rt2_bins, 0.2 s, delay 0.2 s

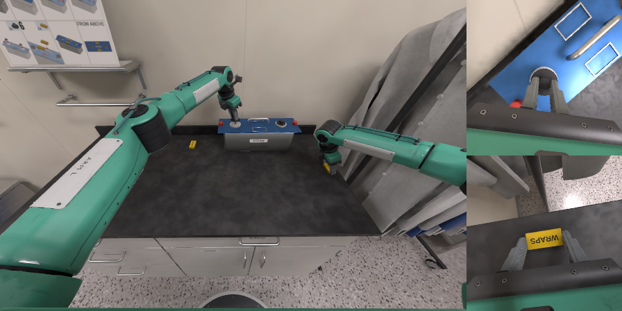R 645 -444 19, 1 -39 -92, -100 -2 -1, 59. L 846 -7 168, 22 -25 -94, -77 -64 -1, 19. Base. Head 0 41. Camera 141 -2 536, 75 0 -66, 0 -100 0

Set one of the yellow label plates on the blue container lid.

0 128 128 128 128 128 128 124 128 128 125 128 128 128 255 128 128 128 128 128
